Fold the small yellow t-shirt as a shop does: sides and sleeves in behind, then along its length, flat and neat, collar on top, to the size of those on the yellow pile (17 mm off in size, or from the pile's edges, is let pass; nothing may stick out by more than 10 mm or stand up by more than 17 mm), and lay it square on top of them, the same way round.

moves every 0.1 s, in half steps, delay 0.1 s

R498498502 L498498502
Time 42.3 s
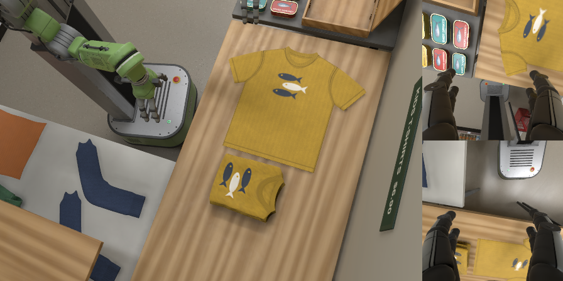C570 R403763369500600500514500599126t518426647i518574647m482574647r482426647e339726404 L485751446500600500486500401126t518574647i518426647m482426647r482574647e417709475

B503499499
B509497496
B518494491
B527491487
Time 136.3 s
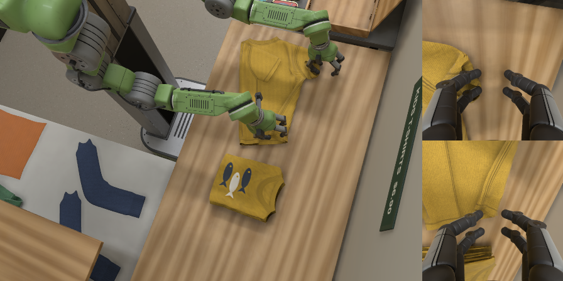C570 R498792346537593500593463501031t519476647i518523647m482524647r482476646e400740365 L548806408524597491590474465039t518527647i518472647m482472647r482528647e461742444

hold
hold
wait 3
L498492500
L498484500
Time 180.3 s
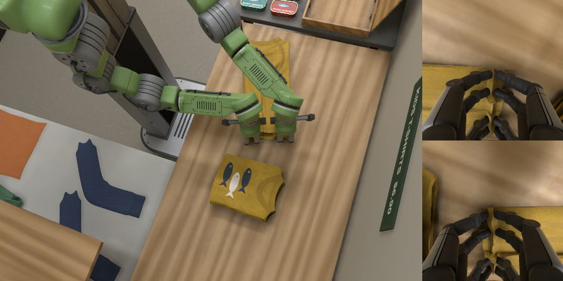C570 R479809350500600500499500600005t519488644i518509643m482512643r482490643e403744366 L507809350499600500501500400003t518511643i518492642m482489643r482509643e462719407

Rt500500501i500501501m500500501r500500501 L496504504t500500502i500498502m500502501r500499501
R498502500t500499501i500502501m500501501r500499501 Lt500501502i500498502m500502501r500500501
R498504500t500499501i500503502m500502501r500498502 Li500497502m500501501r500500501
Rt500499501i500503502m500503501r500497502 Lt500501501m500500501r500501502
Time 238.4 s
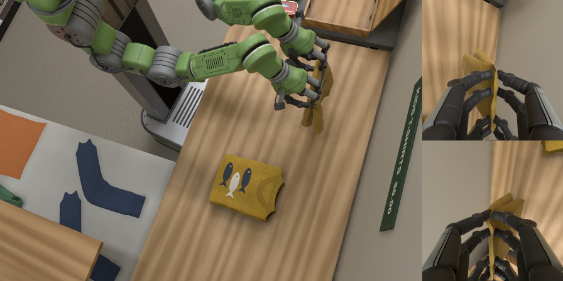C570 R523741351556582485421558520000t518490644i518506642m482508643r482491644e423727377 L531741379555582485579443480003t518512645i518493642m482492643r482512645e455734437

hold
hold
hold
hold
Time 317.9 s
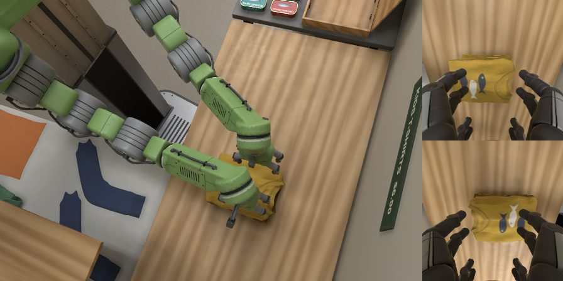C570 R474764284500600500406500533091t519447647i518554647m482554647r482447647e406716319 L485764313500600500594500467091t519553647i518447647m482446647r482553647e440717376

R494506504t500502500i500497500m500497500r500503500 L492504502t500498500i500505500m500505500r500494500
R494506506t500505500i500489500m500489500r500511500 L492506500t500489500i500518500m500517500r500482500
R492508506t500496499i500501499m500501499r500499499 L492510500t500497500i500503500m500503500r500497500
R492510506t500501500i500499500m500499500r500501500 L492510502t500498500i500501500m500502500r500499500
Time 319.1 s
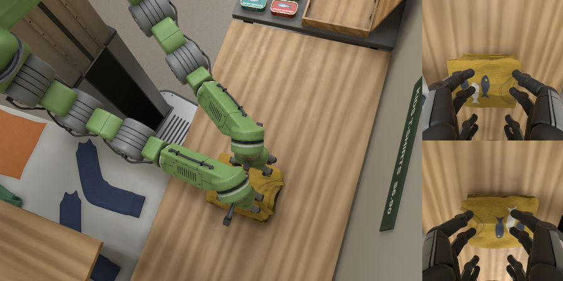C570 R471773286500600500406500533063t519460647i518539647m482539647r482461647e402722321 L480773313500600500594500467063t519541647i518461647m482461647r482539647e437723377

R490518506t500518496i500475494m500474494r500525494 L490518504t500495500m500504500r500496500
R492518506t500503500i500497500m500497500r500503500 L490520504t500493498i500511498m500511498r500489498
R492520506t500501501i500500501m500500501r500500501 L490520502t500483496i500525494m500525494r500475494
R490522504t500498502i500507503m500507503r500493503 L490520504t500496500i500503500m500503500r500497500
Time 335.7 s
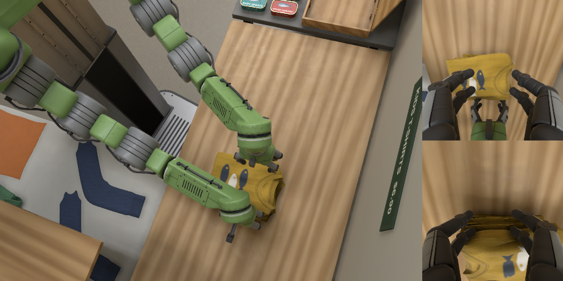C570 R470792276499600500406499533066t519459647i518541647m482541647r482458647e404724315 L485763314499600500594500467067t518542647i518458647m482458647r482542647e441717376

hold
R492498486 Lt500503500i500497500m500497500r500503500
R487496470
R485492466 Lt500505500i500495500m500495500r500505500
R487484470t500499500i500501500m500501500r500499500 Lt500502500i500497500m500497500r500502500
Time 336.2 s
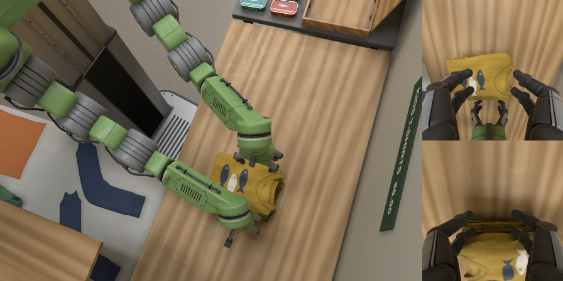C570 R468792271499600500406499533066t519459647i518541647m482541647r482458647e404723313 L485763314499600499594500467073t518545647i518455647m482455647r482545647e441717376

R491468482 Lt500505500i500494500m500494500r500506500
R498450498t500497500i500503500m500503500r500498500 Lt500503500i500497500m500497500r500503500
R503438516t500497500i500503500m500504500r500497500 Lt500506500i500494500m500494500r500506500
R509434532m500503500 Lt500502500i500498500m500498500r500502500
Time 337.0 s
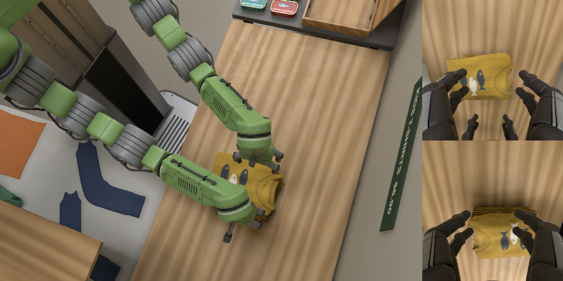C570 R472770277499600499406499533078t519453647i518547647m482547647r482453647e405716316 L485763314499600500594500467094t518555647i518445647m482445647r482555647e441717376

R511468534502500500500t500495500i500506500m500506500r500494500
R509474530t500498500i500503500m500502500r500497500
R507482524t500494500i500506500m500506500r500494500e506496506
R503490518e506500504
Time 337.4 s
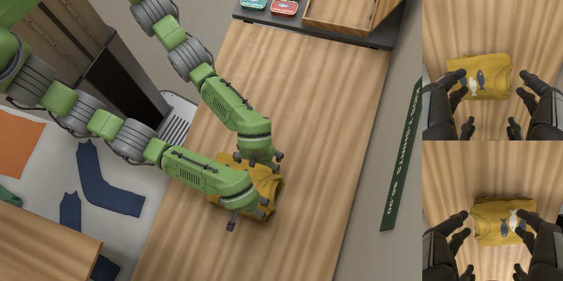C570 R474765283499600500406499533088t519448647i518552647m482552647r482448647e407714318 L485763314500600499594500467094t518555647i518445647m482445647r482555647e441717376

R500494512e504498502
Re502496500
hold
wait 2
R496500496t500501500i500499500m500499500r500501500 L500502508t500499500i500501500m500501500
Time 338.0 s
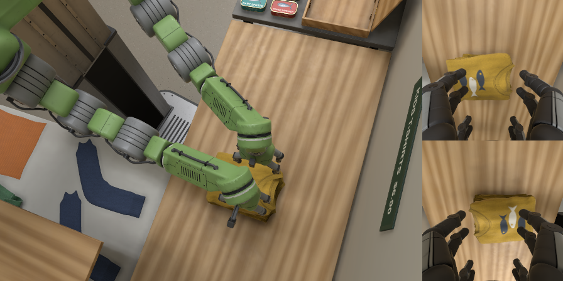C570 R474764284499600500406499533094t519445647i518555647m482555647r482445647e407714319 L485763314499600500594500467094t518555647i518445647m482445647r482555647e441717376

R494504490t500503500i500498500m500498500 L500504514t500497500i500502500m500502500r500498500
R492508486t500505500i500497500m500497500r500503500 L503508520500498500500t500495500i500503500m500503500r500497500
R489510482t500510500i500489501m500489501r500511501 L505512526t500490500i500511501m500511501r500489501
R487516478500498500500t500502500i500497500m500497500r500503500 L505518530500496500500t500498500i500503500m500503500r500497500
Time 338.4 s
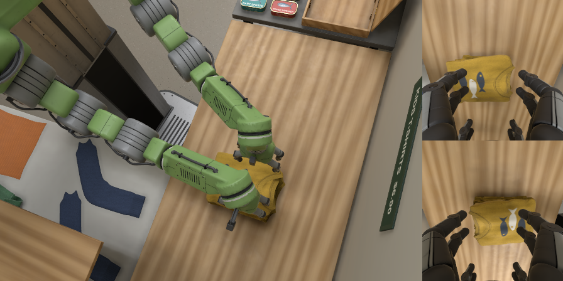C570 R473766281499600500406499533088t519449647i518553647m482553647r482447647e406715317 L486765316499600499595500468088t518552647i518447647m482447647r482553647e441719378

R487520476t500503500i500491500m500491500r500508500 L505524530500494500500t500495500i500511500m500511500r500489500
R487524478498498500500t500513499i500478497m500477497r500522497 L505526530t500504500i500500499m500500499r500500499
R489526480498496498500t500500499i500498499m500498499r500502499 L505528530500496500500t500499499i500502499m500502499r500498499
R489530484t500496500i500503500m500503500r500498500 L503532530500494500500t500498500
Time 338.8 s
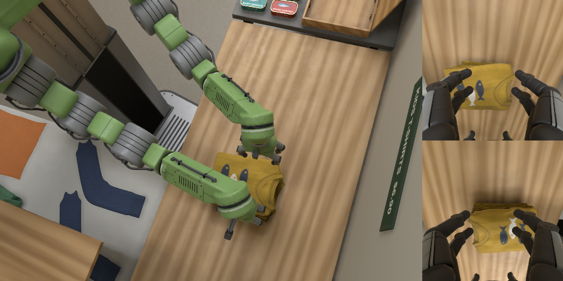C570 R471771276499600500405499531060t519459646i518535646m482535646r482464646e405717315 L487771323499600499596500471079t518549647i518454647m482454647r482546647e440725383

R489532484500498500500t500499500i500506500m500507500r500494500 L503534528500494500500t500495500i500509500m500509500r500491500
R492536486500498500500t500502500i500503500m500503500r500498500 L503538530502494500500t500499500i500502500m500502500r500498500
R492540486500496500500t500502500i500499500m500499500r500501500 L503542532502494500500t500496500i500503500m500503500r500497500
R492546490t500501500i500497500m500497500r500503500 L503548528500494500500i500505500m500505500r500495500
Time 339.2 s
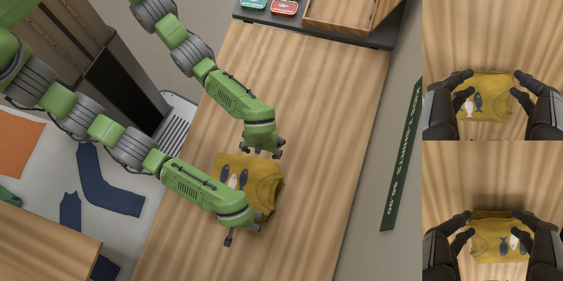C570 R470779272499600501404499529070t519457646i518543646m482543646r482458647e405720313 L488779328499600500597501475071t518545647i518459646m482459647r482541647e439730387

R494546494498498498500t500505500i500491500m500491500r500509500 L501550522498494500500t500492500i500513499m500513499r500487499
R496544500498498498500t500502500i500498500m500497500r500502500 L498548512t500499500i500501500m500501500r500499500
R498540506t500501500i500502500m500502500r500498500 L496542504500498498500t500500499i500495500m500495500r500505500
R500530508 L496530498t500502500
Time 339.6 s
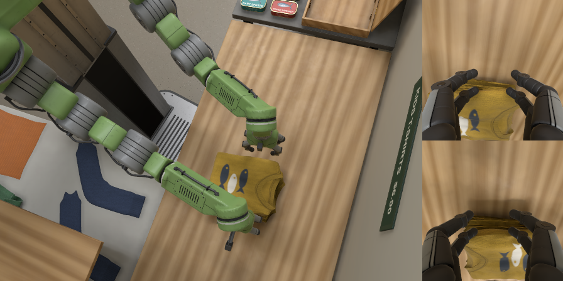C570 R469789271499600500404499527062t519459646i518538647m482537646r482462647e404723313 L488789332499600500598501479059t518540647i518465646m482465646r482535646e438735390

R498522508 L496522496m500496500r500504500
R500510508 L498512496
R500502508 L496504496
R500496508 L496498496
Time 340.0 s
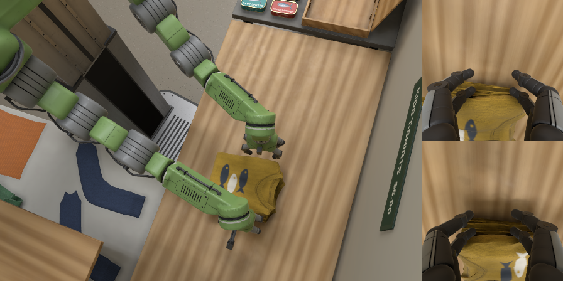C570 R470793272500600500404500527066t519459646i518541646m482541646r482459647e404724313 L488794330500600500598500479067t518542647i518459646m482459646r482541646e437735389

R500498510 L496498496
R500498510 L496498494
R500498512 L496498492
R500498514 L496498492
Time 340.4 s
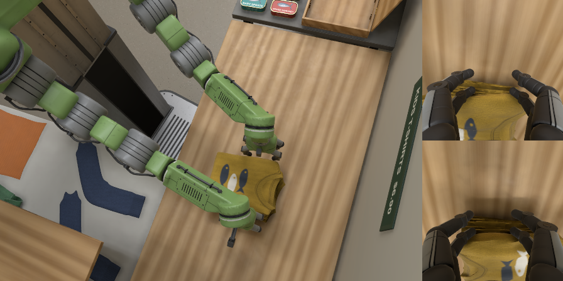C570 R470793273500600500404500528066t519459646i518541646m482541646r482459647e404724314 L487794329500600500598500479067t518542647i518459646m482459646r482541646e437734388

R500500514 L496498492
R502498514 L496498492
R502496512 L496498494
R502496508 L498498492
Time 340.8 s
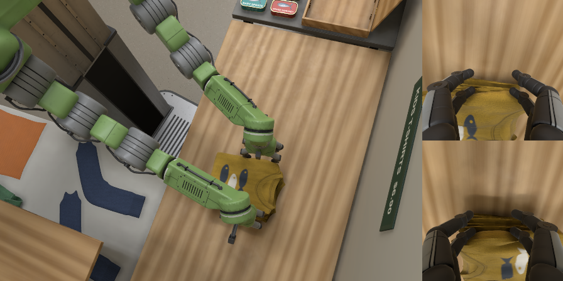C570 R471793276500600500404500527066t519459646i518541646m482541646r482459647e404725316 L487794327500600500598500479067t518542647i518459646m482459646r482541646e438733387

L500498492
R500498502 L502498492500502500500
R500498500 L504498494
R500496500500502500500 L506498494500502500500
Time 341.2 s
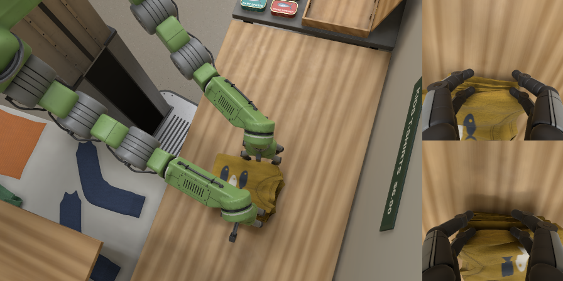C570 R471793276500600500404500527066t519459646i518541646m482541646r482459647e405724316 L487794325500600500598500478067t518542647i518459646m482459646r482541646e439731385

R500496500 L506496494500502500500
R500498502 L506496494500502500500
R500498502 L506496494498502500500
R500498502 L504498496498502500500
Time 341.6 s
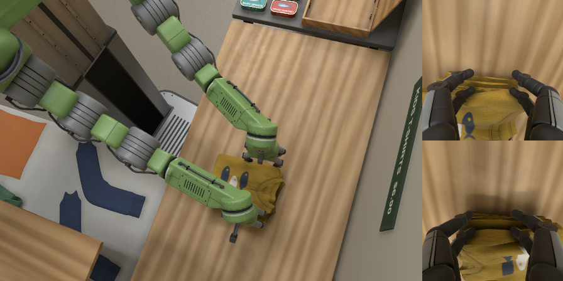C570 R472793276500600500404500528066t519459646i518541646m482541646r482459647e405724315 L489793323499600500597501476067t518542647i518459646m482458646r482541646e440729383

R500498500500502500500 L504498496500502498500
L504498496500502498500
L502498498500502500500
hold
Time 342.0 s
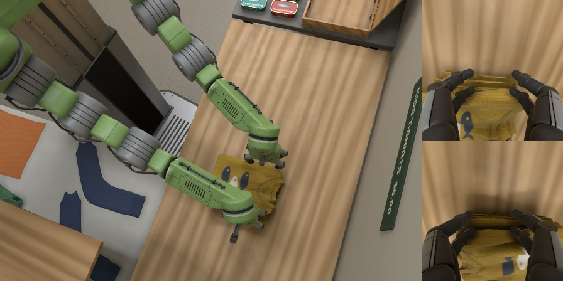C570 R472793276499600500404499529066t519459646i518541646m482541646r482459647e406723315 L490793322500600500597500475067t518542647i518459646m482458646r482541646e441727382

hold
hold
hold
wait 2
R500498502 L500500502
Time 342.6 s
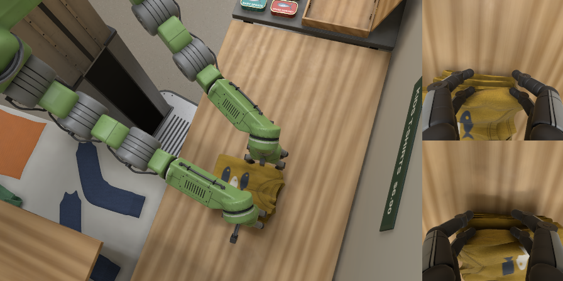C570 R472793276500600500404499529066t519459646i518541646m482541646r482459647e406723315 L490793321500600500597500474067t518542647i518459646m482458646r482541646e441727382

R502498502 L502500502m500501500
R504496502 L504500502
R504498504 L504498504
R504498504 L504498504
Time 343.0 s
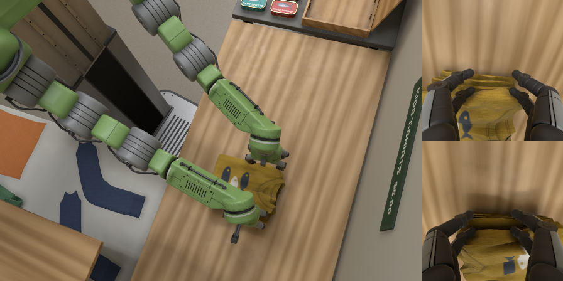C570 R473793276499600500404499529066t519459646i518541646m482541646r482459647e407722314 L491793321500600500597500474067t518542647i518459646m482459646r482541646e442727381

hold
R500498502 L500498502
hold
hold
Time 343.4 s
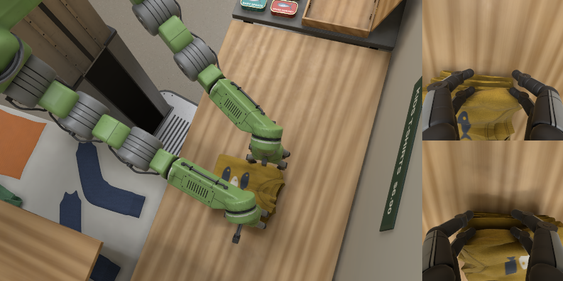C570 R474793276499600500404499529066t519459646i518541646m482541646r482459647e407721314 L492793321500600500597500474067t518542647i518459646m482459646r482541646e442726381

hold
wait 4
R492496488500502500500 L505498518500502500500
R487494472 L509496534
R483490467 L511492540
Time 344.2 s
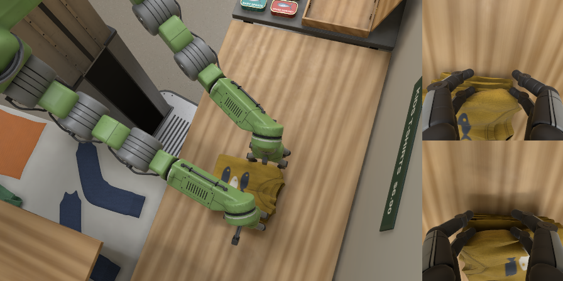C570 R473792273499600500405499530066t519459646i518541646m482541646r482459647e407721313 L493793325500600500596500474067t518542647i518459646m482459646r482541646e442728383

R483484471t500499500i500501500m500501500r500499500 L507484536500502500500t500501500i500499500m500499500r500501500
R487468482 L503466524500504500500
R492450496500502500500t500497500i500503500m500502500r500497500 L496450510500504500500t500502500i500497500m500497500r500503500
R497438516498504500500t500497500i500504500m500503500r500497500 L488438492500506500500t500503500i500497500m500496500r500504500
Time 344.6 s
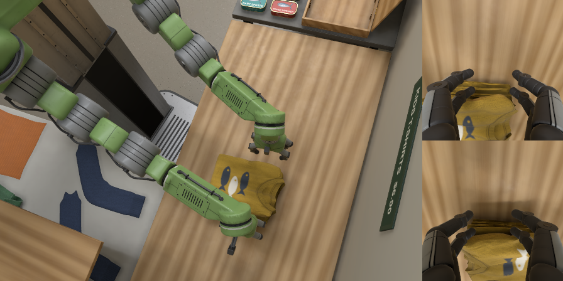C570 R471786268500600501405499531068t519458646i518542647m482542646r482458647e406719310 L494787329500600499596500472069t518543647i518458646m482458646r482542646e442730387

R501432530498504500500i500503500 L479432477500506500500t500502500m500497500r500503500
R505434538500504502500t500496500i500504500m500505500r500496500 L475432469502506500500t500504500i500496500m500496500r500504500
R509440540t500498500i500502500m500503500r500497500 L473438465502506500500t500502500i500497500
R511450540t500495500i500505500m500505500r500495500 L475448465t500505500i500494500m500495500r500505500
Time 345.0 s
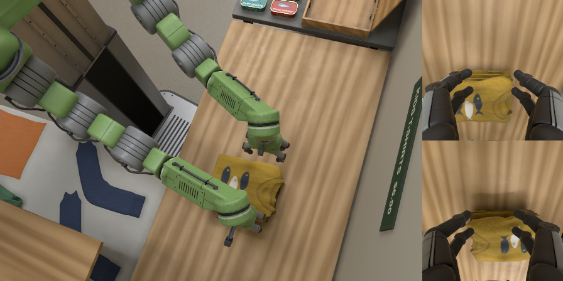C570 R472772275499600500406500533076t519454646i518546647m482546646r482454647e406717314 L489773323500600500594500467076t518546647i518454646m482454647r482546646e441724382

R509458538t500498500i500502500m500502500r500498500 L481458469t500502500i500497500m500498500r500502500
R507466536t500494500i500506500m500506500r500494500 L485466474t500506500i500494500m500494500r500506500
R505474532t500498500i500502500m500502500r500498500 L485474478t500502500i500498500m500498500r500502500
R505482526t500494500i500507500m500506500r500493500 L487482480t500506500i500494500m500494500r500506500
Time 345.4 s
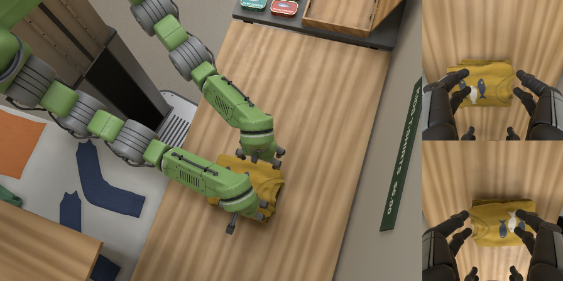C570 R474765283499600500406499533086t519449646i518551647m482551647r482449647e406714318 L486765315500600500594500467086t518551647i518449646m482449647r482551647e441718377

R505488518i500505500r500495500e508500504 L492488486e504488490
R502492512m500504500 L496492494m500496500r500504500
hold
hold
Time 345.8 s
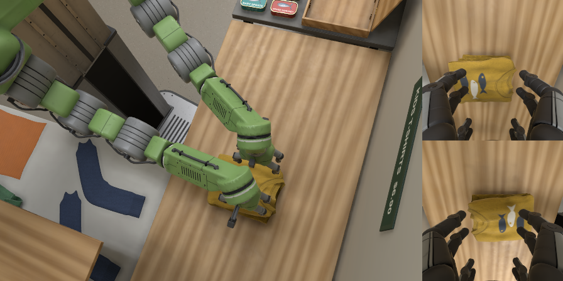C570 R475764284499600500406499533094t519445646i518555647m482555647r482445647e407714319 L485764314500600500594500467094t518555647i518445646m482445647r482555647e441717376

hold
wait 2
R494500504i500499500m500499500r500501500
R492502506502498498500t500502500i500498500m500498500r500502500
R488504508502496498500t500506500i500496500m500495500r500504500
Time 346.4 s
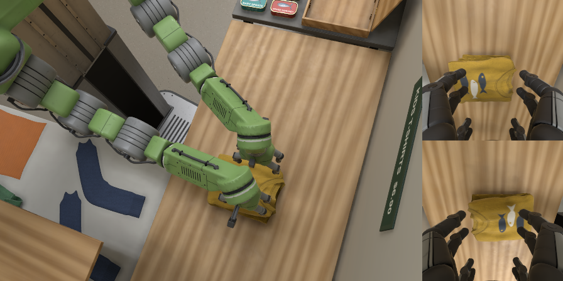C570 R474764285500600501405499532093t519445646i518555647m482554647r482445647e406715319 L485764314500600500594500467094t518555647i518445646m482445647r482555647e441717376

R486508510502494500500t500511501i500489501m500488501r500511501
R484510513504494500500t500502500i500497500m500497500r500503500
R484512515504494498500t500505500i500489500m500489500r500511500
R486514514504492498500t500496499i500500499m500501499r500500499
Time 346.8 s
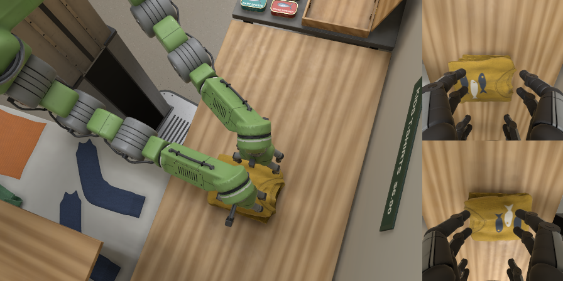C570 R472766286500600503404499529080t519452647i518548647m482547647r482452647e403718320 L485764314500600500594500467094t518555647i518445646m482445647r482555647e441717376

R488514514504492500500t500501500i500499500m500499500r500502500
R488518514504492500500i500497500m500498500r500503500
R490518514506490498500t500507500i500487499m500486499r500513499
R492520514506490498500t500502500i500498500m500498500r500502500
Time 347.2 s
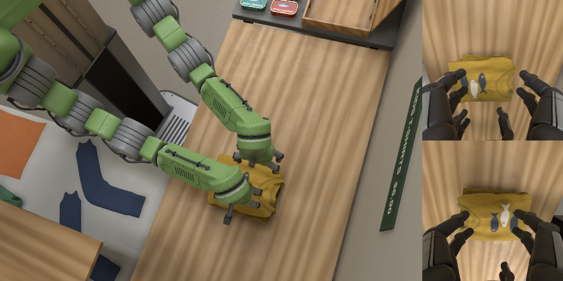C570 R469770289501600506403499523075t519453647i518544647m482544647r482456647e401721321 L485764314500600500594500467094t518555647i518445646m482445647r482555647e441717376

R496518514504492500500t500504500i500499500m500500501r500501500
R499520516504490500500t500503500i500503500m500504500r500497500
R501522516506490498500t500502500i500499500m500499500r500501500
R501526518506488498500i500498500r500502500
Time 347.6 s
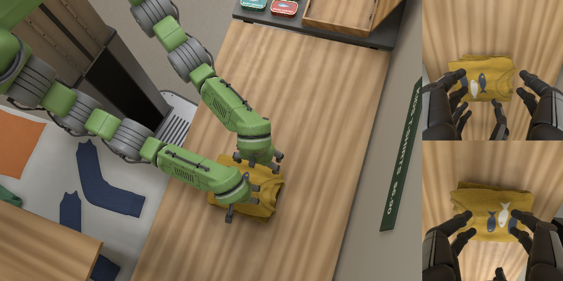C570 R469775292501600510401499515067t519458647i518541647m482541647r482460647e400724321 L485764314500600500594500467094t518555647i518445646m482445647r482555647e441717376

R501526520508486500500t500506499i500489499m500490499r500511499
R503528520506488500500t500502500i500498500m500498500r500502500
R503530516506490500500t500505500i500498500m500498500r500502500
R500530510t500504500i500496500m500495500r500504500
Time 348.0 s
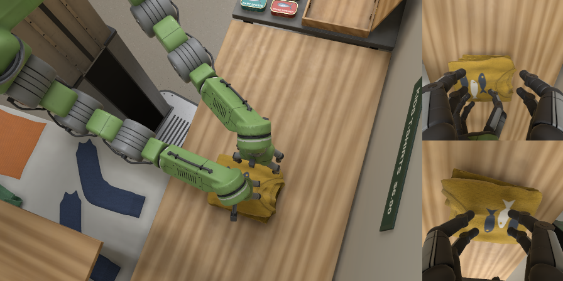C570 R470782296500599515400499505058t519462646i518536646m482536647r482465646e401726322 L485764314500600500594500467094t518555647i518445646m482445647r482555647e441717376

R498528502t500502500i500500501m500499500r500499500
R496524498500498498500t500501500i500501500m500501500r500499500
R496516498
R496508500
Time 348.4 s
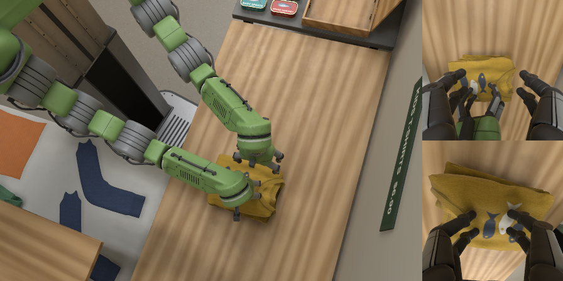C570 R470788296500599516400499504054t519464646i518535647m482535647r482465646e401728321 L485764314500600500594500467094t518555647i518445646m482445647r482555647e441717376

R498500500
hold
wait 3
R498500502
R498502502i500501500
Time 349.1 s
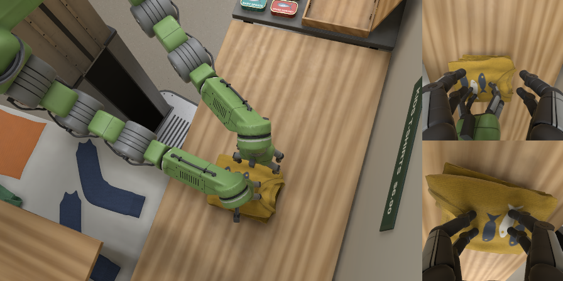C570 R470788296500599516400499504055t519464646i518535646m482536647r482465646e401728321 L485764314500600500594500467094t518555647i518445646m482445647r482555647e441717376

R498502504
R498502504
R498502504
R498502502
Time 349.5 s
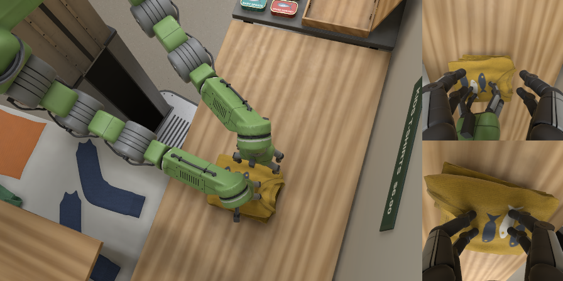C570 R470789296500599516400499504055t519464646i518536646m482536647r482465646e401728321 L485764314500600500594500467094t518555647i518445646m482445647r482555647e441717376

R498502502
R498502502
Ri500501501
R498502504
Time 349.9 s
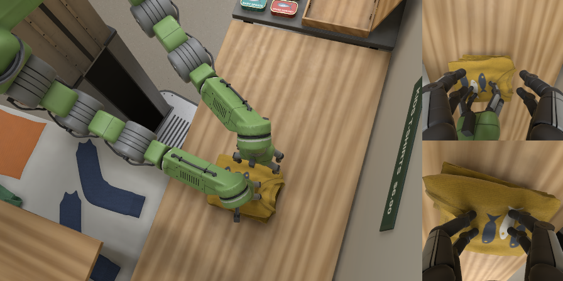C570 R470789296500599516400499504055t519464646i518535646m482536647r482465646e401728321 L485764314500600500594500467094t518555647i518445646m482445647r482555647e441717376

hold
R496502502
R498502502
R498502502
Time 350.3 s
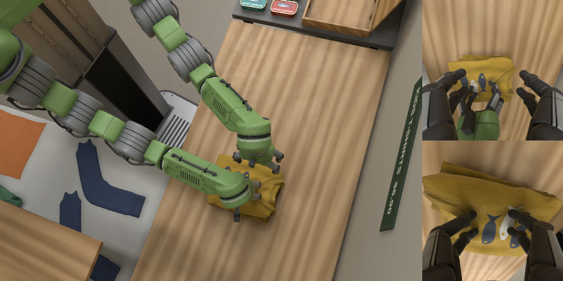C570 R470790296500599516400500504055t519464646i518535647m482536647r482465646e401728321 L485764314500600500594500467094t518555647i518445646m482445647r482555647e441717376

R498502504
Rt499499501
R498502502i500502500
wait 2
Rt500499500
Ri500501499
Rt501499500
hold
R498502504
Ri500501501
R498498502
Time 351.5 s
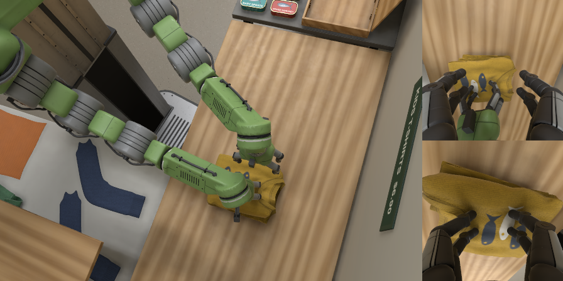C570 R470790296500599516400500504055t519464647i518536646m482536647r482465646e401729322 L485764314500600500594500467094t518555647i518445646m482445647r482555647e441717376

R498490500
R498480500500502500500t500498500i500502501m500501500r500499500
R498466500
R498456500t500497500i500503500m500503500r500496500
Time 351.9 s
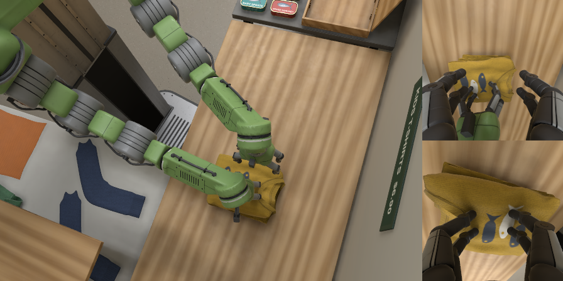C570 R470787296500599516400500505058t519463647i518537647m482536647r482464646e401727321 L485764314500600500594500467094t518555647i518445646m482445647r482555647e441717376

R498456500498502500500r500497500
R496464498498504500500t500496500i500503499m500504500r500495500
R496470494496508502500
R496472490494510502500t500496500i500503500m500504500r500496500
